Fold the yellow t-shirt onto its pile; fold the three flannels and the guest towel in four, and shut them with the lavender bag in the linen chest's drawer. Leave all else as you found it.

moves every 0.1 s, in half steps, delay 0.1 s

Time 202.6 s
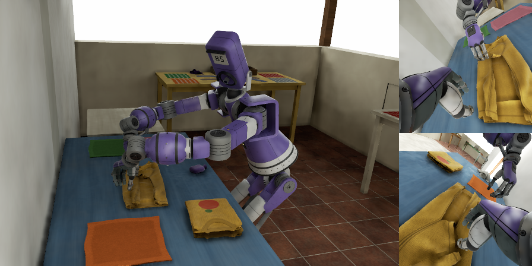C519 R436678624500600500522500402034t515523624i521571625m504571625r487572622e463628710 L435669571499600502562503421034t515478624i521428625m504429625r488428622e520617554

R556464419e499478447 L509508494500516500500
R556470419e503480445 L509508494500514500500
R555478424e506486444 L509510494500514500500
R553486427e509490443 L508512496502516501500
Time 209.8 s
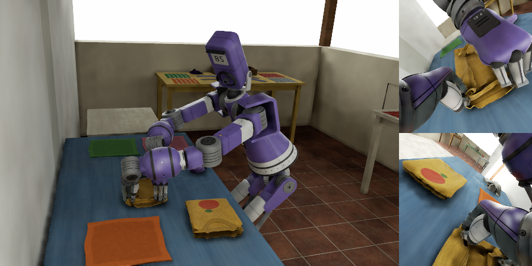C519 R469684579500600498523498403000t515542622i520556625m504555625r488551621e473631675 L440684572499600505529505404000t516457622i520441625m504444624r487446622e513625561

R493444529495500497500e473470540 L494446527497500498500
R492448533494500498500r500499500e472468546 L492448533497500498500
R492450538494500498500e475474548 L492450538497500498500t501485494m500504499r500501500
R491452542492500497500m501494498 L491452542496500499500
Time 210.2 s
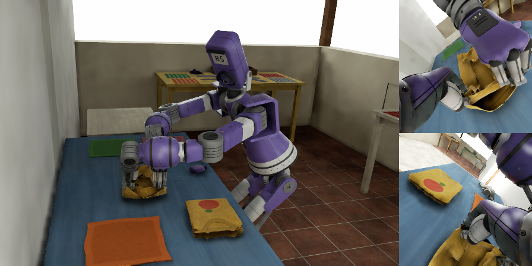C519 R467671586501600494522494403000t516541623i521556626m504555625r488550621e466624687 L438671579500600501529501404000t516457622i521442625m504444624r487446622e514618559

R489452546492500497500 L490454544496500499500
R488452550492500497500 L488454550494498498500i499513496e488468507
R489454553492500497500t502518493m500494497 L486454553495498497500t501484493r500501500
R488458554492500497500 L487456556497498498500m500504498
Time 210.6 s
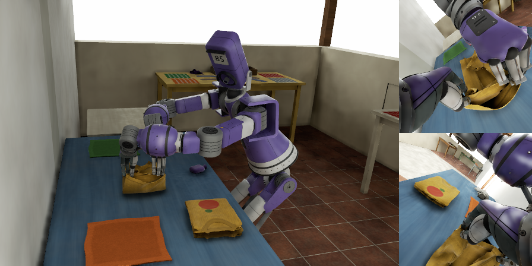C519 R465661596503599488522487403000t516541623i521556626m504554625r488550621e463622699 L436661588501600497530497405000t516457622i521442625m504445624r487447622e511612560

R486460558491500496500i499486494 L487460556496496499500i500513495
R486466558491500496500t502518492i499485494r500499500e495496566 L486466558494496498500
R486470560491500496500e498496568 L486470560494496498500
R486476560491500496500m501494497 L485478562494498498500i499513495
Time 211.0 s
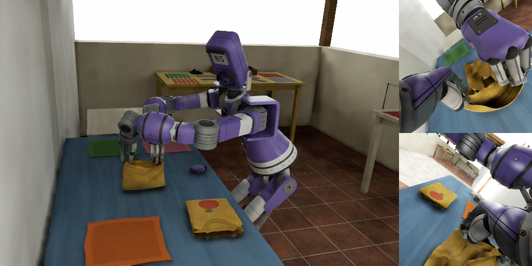C519 R463653607505598481521480404000t516542623i523556626m504554625r488549621e462621714 L433653600503600493532493406000t516457622i521442625m504445624r487447622e507608565

R486486560491500496500i497485494 L486486558494498498500
R486496560491500499500 L487494559495498497500
R486504560491498499500 L487502559494496498500
R485510562491498496500 L486510560494496498500e479490532
